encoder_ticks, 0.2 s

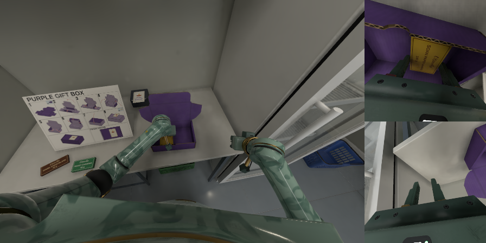R joints -1 25 -20 133 33 -99 61, 409 -217 1011, 67 1 -75, 0 100 1, 30. L joints 23 12 -38 92 38 -104 81, 472 132 895, 37 7 -93, -18 98 0, 74. Torso joints 462. Base. Head 5 52. Camera 106 7 1493, 62 6 -78, 9 -100 0
2036,2328,1823,3558,2420,925,2748,30,2306,2185,1612,3100,2483,859,2968,74,462,0,0,2048,2106,2635

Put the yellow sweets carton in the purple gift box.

2036,2328,1823,3558,2420,925,2748,30,2303,2190,1608,3092,2477,880,2961,72,462,0,0,2048,2107,2635
